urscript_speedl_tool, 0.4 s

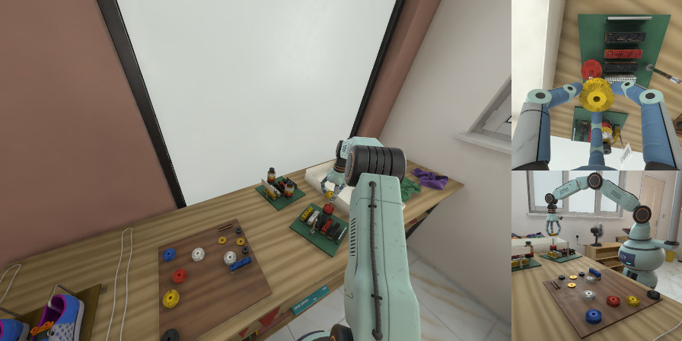R 383 598 634, 0 100 -1, -96 -1 -28, 47, tips 0 -32 146, 28 16 146, -27 15 146. Base. Camera 780, 0 58 81, 100 0 0

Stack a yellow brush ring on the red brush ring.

speedl(in_tool([0.002, -0.025, 0.036, 0.00, 0.00, 0.00]), a=5)
rq_move(197)
set_thumb([0.000, 0.000, 0.000])
set_index([0.000, 0.000, 0.000])
set_middle([0.000, 0.000, 0.000])
set_base([0.000, 0.000, 0.000])
